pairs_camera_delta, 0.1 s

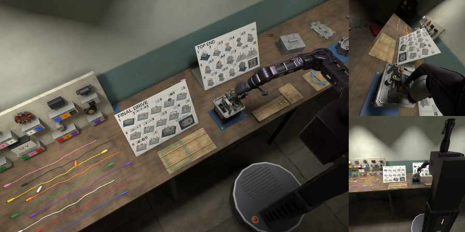R 354 -97 1409, 5 47 88, -100 8 2, 3, tips 13 29 104, 13 50 105, 5 38 53, -8 35 47, -18 35 43. Base. Camera 1407, -5 -48 -88

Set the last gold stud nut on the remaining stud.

position x=+0 y=+1 z=+2 rotation rx=+0.2 ry=+2.6 rz=+4.8 grip=-2 thumb thumb_x=+1 thumb_y=+8 thumb_z=-3 index index_x=+1 index_y=-7 index_z=-3 middle middle_x=+0 middle_y=+0 middle_z=+1 ring ring_x=+0 ring_y=+0 ring_z=+0 little little_x=+0 little_y=+0 little_z=+0 | base forward=+0 left=+0 turn_left=+0.0
